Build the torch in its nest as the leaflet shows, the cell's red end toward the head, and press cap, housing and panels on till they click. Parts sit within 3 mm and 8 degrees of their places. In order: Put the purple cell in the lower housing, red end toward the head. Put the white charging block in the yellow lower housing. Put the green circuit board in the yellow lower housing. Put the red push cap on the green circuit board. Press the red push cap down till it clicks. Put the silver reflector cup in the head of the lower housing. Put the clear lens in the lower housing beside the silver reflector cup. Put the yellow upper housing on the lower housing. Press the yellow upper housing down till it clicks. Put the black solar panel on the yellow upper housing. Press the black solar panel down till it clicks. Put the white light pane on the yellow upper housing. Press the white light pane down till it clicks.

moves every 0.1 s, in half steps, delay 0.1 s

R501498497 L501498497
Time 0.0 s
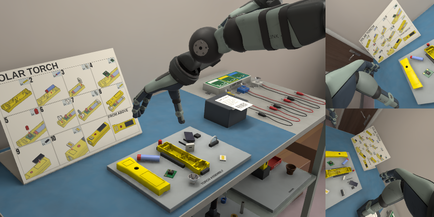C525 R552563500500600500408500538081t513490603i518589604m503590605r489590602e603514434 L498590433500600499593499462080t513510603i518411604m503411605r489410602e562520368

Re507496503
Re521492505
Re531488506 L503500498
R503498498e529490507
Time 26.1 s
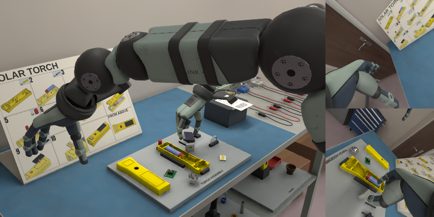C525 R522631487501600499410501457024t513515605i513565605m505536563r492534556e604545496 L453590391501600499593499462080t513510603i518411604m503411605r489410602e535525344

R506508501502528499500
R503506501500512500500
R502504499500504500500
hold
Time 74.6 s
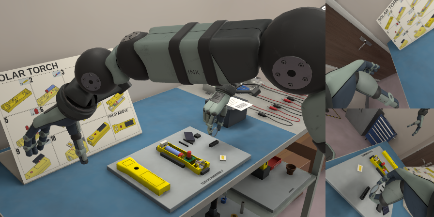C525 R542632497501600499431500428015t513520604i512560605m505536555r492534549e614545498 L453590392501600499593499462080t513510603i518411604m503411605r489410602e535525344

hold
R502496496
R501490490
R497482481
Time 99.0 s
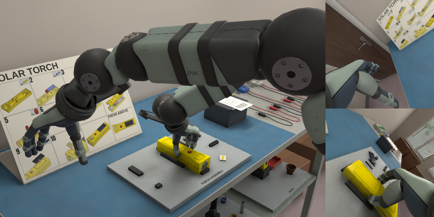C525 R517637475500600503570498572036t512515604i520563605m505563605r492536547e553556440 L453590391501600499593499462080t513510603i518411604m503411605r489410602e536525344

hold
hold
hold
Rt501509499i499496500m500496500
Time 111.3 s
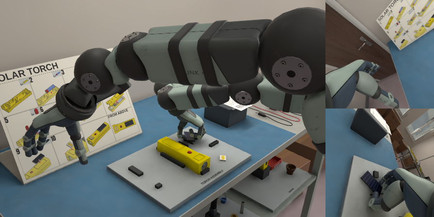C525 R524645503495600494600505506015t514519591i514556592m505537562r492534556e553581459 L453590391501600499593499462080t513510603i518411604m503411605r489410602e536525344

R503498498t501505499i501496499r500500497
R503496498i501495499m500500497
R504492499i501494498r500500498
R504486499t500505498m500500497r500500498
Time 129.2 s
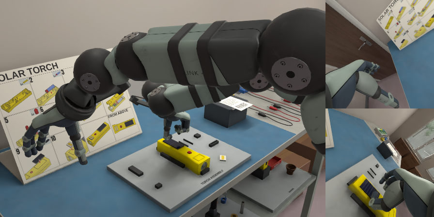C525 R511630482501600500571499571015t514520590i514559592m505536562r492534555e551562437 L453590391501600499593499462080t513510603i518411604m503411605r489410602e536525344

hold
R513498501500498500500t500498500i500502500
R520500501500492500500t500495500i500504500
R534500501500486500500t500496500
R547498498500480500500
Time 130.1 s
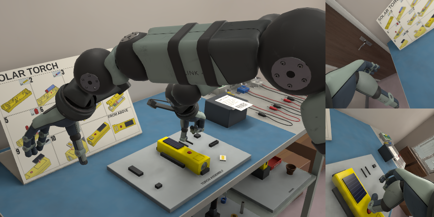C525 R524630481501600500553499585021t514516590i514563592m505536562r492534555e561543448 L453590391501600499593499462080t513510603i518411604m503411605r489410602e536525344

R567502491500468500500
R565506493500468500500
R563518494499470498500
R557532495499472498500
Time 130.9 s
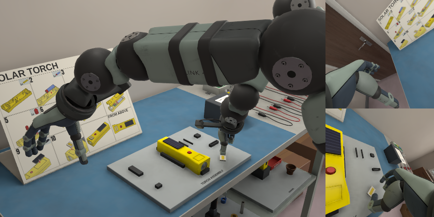C525 R548639478501600500514500599021t514516590i514563592m505536562r492534555e572534459 L453590391501600499593499462080t513510603i518411604m503411605r489410602e535525344

R504508499
hold
hold
hold
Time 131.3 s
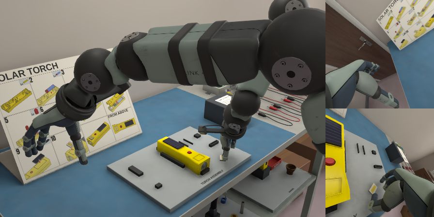C525 R548641478501600500514500599021t514516590i514563592m505536562r492534555e571535459 L453590391501600499593499462080t513510603i518411604m503411605r489410602e536525344

hold
hold
hold
R501498497
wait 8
R504504502
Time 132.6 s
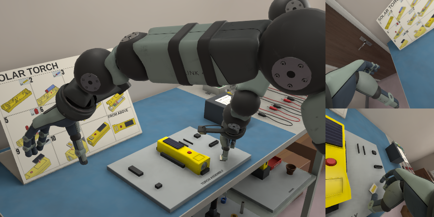C525 R548641478501600500514500599021t514516590i514563592m505536562r492534555e571535459 L453590391501600499593499462080t513510603i518411604m503411605r489410602e536525344

R504510502502498499500
R504516502
R504520502
R504518502
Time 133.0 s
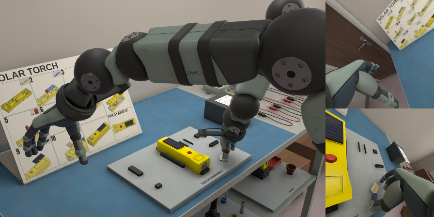C525 R548644479502600501513499599021t514516590i514563592m505536562r492534555e569537459 L453590391501600499593499462080t513510603i518411604m503411605r489410602e536525344

R503510501
R503504501
hold
hold
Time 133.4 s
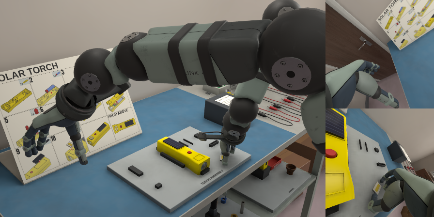C525 R548646479502600501513499599021t514516590i514563592m505536562r492534555e568538459 L453590391501600499593499462080t513510603i518411604m503411605r489410602e536525344

Rt500502500i500498500
Rt500505500i500495500
hold
Ri500495500
Rt501502500i501495500
Ri501495500
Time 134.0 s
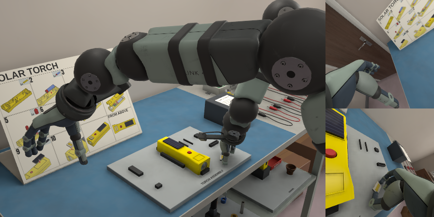C525 R548646479502600501513499599014t514521590i514557592m505536562r492534555e568538459 L453590391501600499593499462080t513510603i518411604m503411605r489410602e536525344

Rt500498500i500499500
Rt500501499i500498499m500500499r500500499
Rt500503499i500498498m500500497r500500497
R502498499t500504499i501496499
R502494499t500504499m500500497
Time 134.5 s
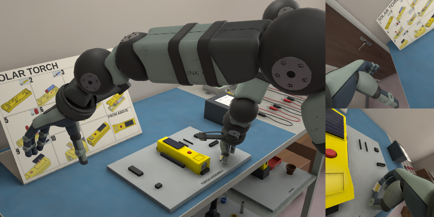C525 R548646479502600501513499599013t514520590i514555591m505537561r492534554e568538459 L453590391501600499593499462080t513510603i518411604m503411605r489410602e536525344

R502490499i501495499m500500497r500500498
R502484499t500505499i501494498r500500498
R502474499i501493497m500500497r500500498
R500468500
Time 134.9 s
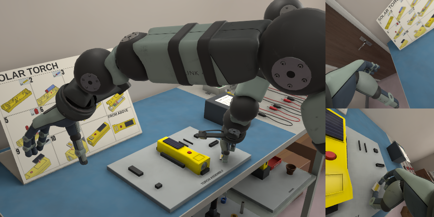C525 R548644479502600501513499599012t514521591i515555592m505537558r492534551e569537459 L453590391501600499593499462080t513510603i518411604m503411605r489410602e536525344

R502474499t500505498m500500497r500500498
R502482499
R503490501
Rm500501498r500501498
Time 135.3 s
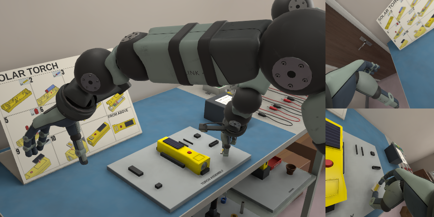C525 R548639479502600501513499599012t514521591i515555592m505537554r492534549e572533458 L453590391501600499593499462080t513510603i518411604m503411605r489410602e536525344

hold
hold
R497490495500502500500
R492482491500508500500r500501499
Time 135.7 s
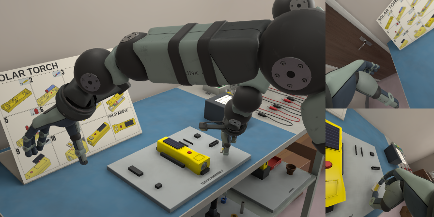C525 R548638479502600501513499599013t514521591i515555592m505538553r492535547e573532458 L453590391501600499593499462080t513510603i518411604m503411605r489410602e536525344

R483476485499516503500
R475472481501524504500
R469478475501530504500
R464486471501534504500
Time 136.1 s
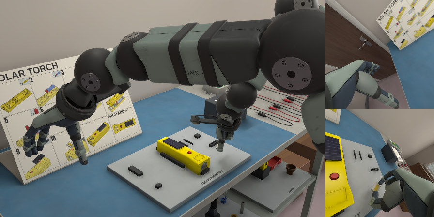C525 R543633475499600501529499596013t514521591i515555592m505538553r492536546e572532454 L453590391501600499593499462080t513510603i518411604m503411605r489410602e536525344

R463494470501536504500
R464498469501536504500
R466500470503536505500
R467502472503534505500
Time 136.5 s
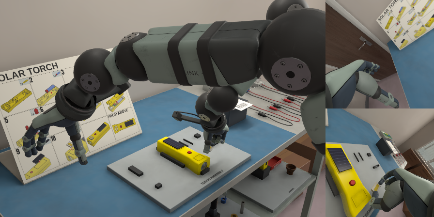C525 R534632468496600503554499584013t514521591i515555592m505538553r492536546e565537448 L453590391501600499593499462080t513510603i518411604m503411605r489410602e536525344

R472506476501528504500
R478508481499522503500
R489506491501514502500
R495506496501506502500
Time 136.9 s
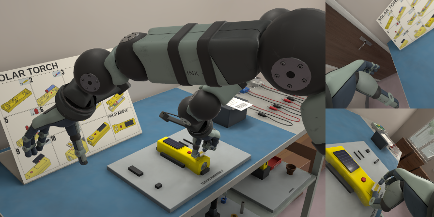C525 R529634464495600505567500574013t514521591i515555592m505538553r492536546e561542444 L453590391501600499593499462080t513510603i518411604m503411605r489410602e536525344

hold
hold
R503498501500500500500
hold
hold
R503500501
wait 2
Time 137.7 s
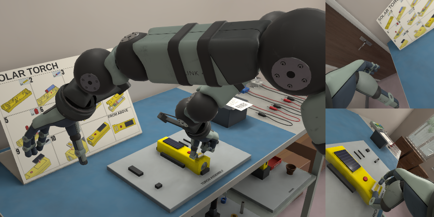C525 R528634464494600505568500573013t514521591i515555592m505538553r492536546e560543443 L453590391501600499593499462080t513510603i518411604m503411605r489410602e536525344

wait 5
Rt500505497i500494498
hold
R503498501504500502500
R503500501506500506500
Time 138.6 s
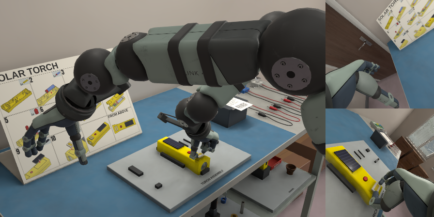C525 R528634464494600506568500573012t514522591i514556593m505538553r492536546e560543443 L453590391501600499593499462080t513510603i518411604m503411605r489410602e536525344

R503502498
R503504498
R503504501
R503504501
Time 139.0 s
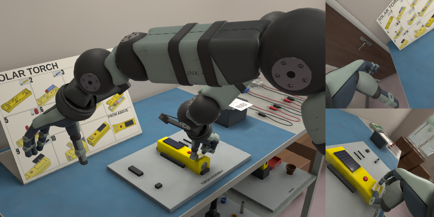C525 R528635464492599508568499573012t514522591i514556593m505538553r492536546e560543443 L453590391501600499593499462080t513510603i518411604m503411605r489410602e536525344

hold
hold
hold
hold
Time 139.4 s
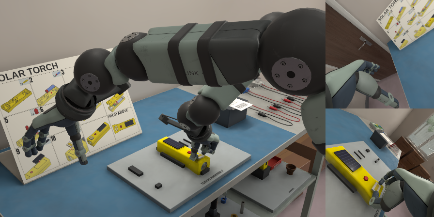C525 R528635464492599508568499573012t514522591i514556593m505538553r492536546e560543443 L453590391501600499593499462080t513510603i518411604m503411605r489410602e536525344

hold
R503500501497502502500
R503500501493504504500
R504500502492504506500
R504500502493502504500
R504500502495502503500
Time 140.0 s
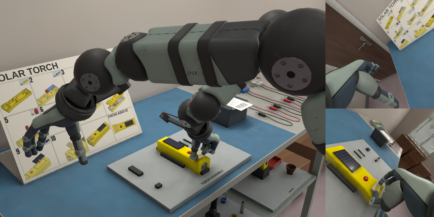C525 R528635464489599504570505572012t514522591i514556593m505538553r492536546e561542447 L453590391501600499593499462080t513510603i518411604m503411605r489410602e536525344

hold
hold
hold
hold
R503500501497500502500
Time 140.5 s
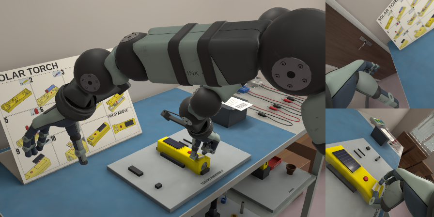C525 R528635464488599502570506571012t514522591i514556592m505538553r492536546e562542448 L453590391501600499593499462080t513510603i518411604m503411605r489410602e536525344

R503500501495502503500
R504502502493504504500
R504502502493502504500
R504500502495502503500
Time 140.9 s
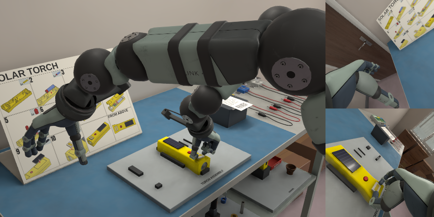C525 R528635464486599499571511570013t514521591i514555592m505538553r492536546e563541451 L453590391501600499593499462080t513510603i518411604m503411605r489410602e536525344

hold
hold
hold
hold
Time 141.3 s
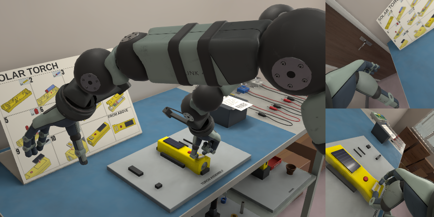C525 R529635464485599498571512569013t514521591i514555592m505538553r492536546e564541452 L453590391501600499593499462080t513510603i518411604m503411605r489410602e536525344

hold
R503500501502498496500
R500500500506494491500
R499500498510492486500
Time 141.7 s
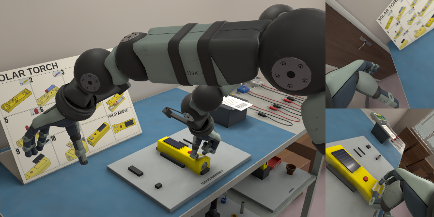C525 R529635464487599499570510570013t514521591i514555592m505538553r492536546e562541449 L453590391501600499593499462080t513510603i518411604m503411605r489410602e536525344

R501500497512492485500
R501500497509494489500
R502502499506498494500
hold
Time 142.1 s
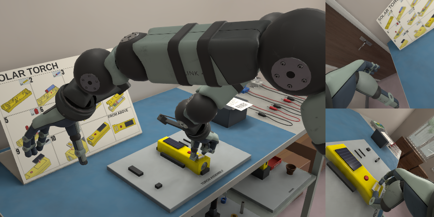C525 R528635464497600505567498574012t514522591i514556593m505538553r492536546e559544442 L453590391501600499593499462080t513510603i518411604m503411605r489410602e536525344

hold
hold
hold
hold
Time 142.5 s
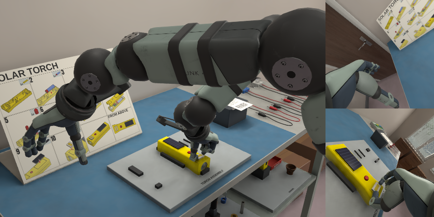C525 R528635464497600506567498574012t514522591i514556592m505538553r492536546e559544442 L453590391501600499593499462080t513510603i518411604m503411605r489410602e536525344

Rt500502499i501496498
Rt500499500i500499500
Ri500501500
R503500501t500499500
Rt500499500i500502500
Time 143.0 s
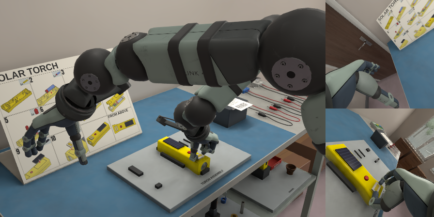C525 R528635464497600506567498574013t514521591i514556592m505538553r492536546e559544442 L453590391501600499593499462080t513510603i518411604m503411605r489410602e536525344

Rt500498500i500502500
Rt499495500i499506500m500499504r500499503
Rt499495500i499507500m500500505r500498505
Ri499505499m500500505r500498507
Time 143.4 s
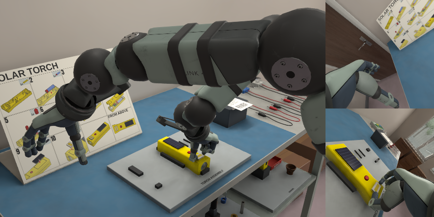C525 R528636464497600506567498574017t514519591i514558592m505537553r492536547e559544442 L453590391501600499593499462080t513510603i518411604m503411605r489410602e536525344

Rt500499500i500502499m500500505
Rm500500504r500500504
Rm500499504
R503498501
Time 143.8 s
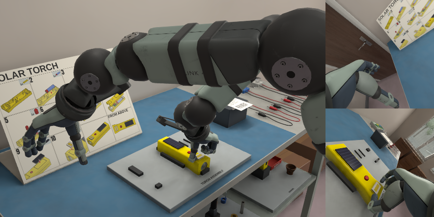C525 R528635464497600506567498574022t513515591i514563591m505537560r492534554e559544442 L453590391501600499593499462080t513510603i518411604m503411605r489410602e536525344

R503496501r500500501
R503494501
R503492501
hold
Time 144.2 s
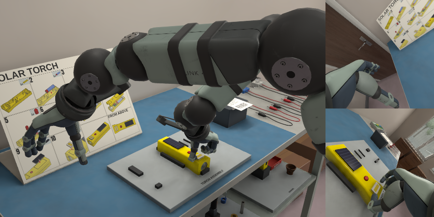C525 R528635464497600506567498574022t514515591i514563591m505536562r492534555e559544442 L453590391501600499593499462080t513510603i518411604m503411605r489410602e536525344

R503496501
Rt500502500i500498500
Rt500505500i500495500
hold
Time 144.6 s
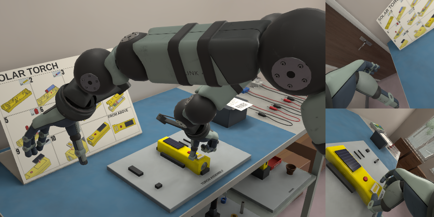C525 R528634464497600506567498574020t514516591i514562591m505536562r492534556e560544442 L453590391501600499593499462080t513510603i518411604m503411605r489410602e536525344

Ri501495500
Ri501495500
Rt501502500i501495500
Ri500495500
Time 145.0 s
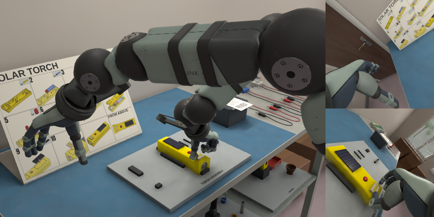C525 R528634464497600506567498574013t514521591i515556591m505536562r492534556e560544442 L453590391501600499593499462080t513510603i518411604m503411605r489410602e536525344

Rt500503500i500495500
Rt500503499i500495500
Rt500504500i501496500
Rt500504500
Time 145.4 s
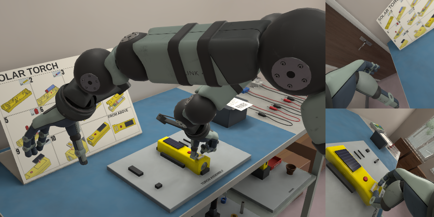C525 R528634464497600506567498574006t514524590i515550592m505536562r492534556e560544442 L453590391501600499593499462080t513510603i518411604m503411605r489410602e536525344

hold
Rt500503500i500499500
Rt500503500
Rt500504500
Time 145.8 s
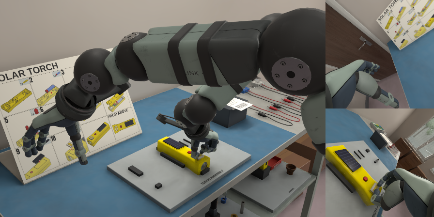C525 R528634464497600506567498574002t514528591i516548592m505536562r492534556e560544442 L453590391501600499593499462080t513510603i518411604m503411605r489410602e536525344

Rt500502499i500497499
Rt501506496i501493496m500500498r500500498
R503500501495502496500t500500499i500499500m500501500r499500500
R501502502491506494500t500500501i500502501r500500501
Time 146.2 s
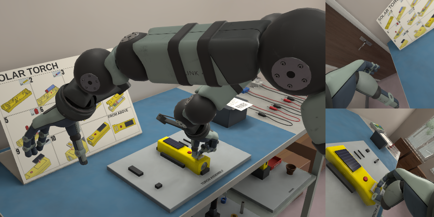C525 R529634464498600504568498573000t515532589i516544590m506536561r492534555e559544442 L453590391501600499593499462080t513510603i518411604m503411605r489410602e536525344

R501506502492506496500i499504502r500500501
R503512501495504496500m500500501
R503516498
R504520495
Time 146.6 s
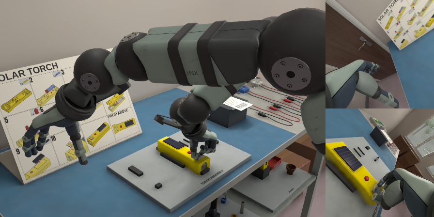C525 R528635464501600501570499571000t515531590i516547591m506537562r491534556e558546442 L453590391501600499593499462080t513510603i518411604m503411605r489410602e536525344

R504526495
R504532495t500500501
R503534493t500504499i500496500m500500498r500500498
R504536492t501510496i501491497m500500497
